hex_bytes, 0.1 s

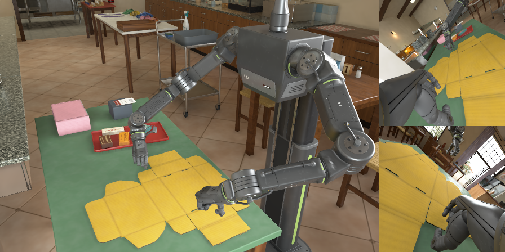R -191 777 1122, 3 99 -14, 23 -14 -96, 17, tips 14 18 91, 14 59 91, 5 37 63, -8 34 55, -18 33 50. L 57 676 751, -7 99 14, 83 13 -54, 24, tips 13 -14 91, 13 -64 91, 5 -37 62, -8 -34 56, -18 -33 50. Base. Camera 796, 0 46 89, 100 0 0

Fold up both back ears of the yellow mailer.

7FE7FF80B800800800D497FC82A7F78067C67EC8008007EC8008008008098007EF7CD76990F7F27F08AAC35800800800801813800800800800800800800800800800800800800
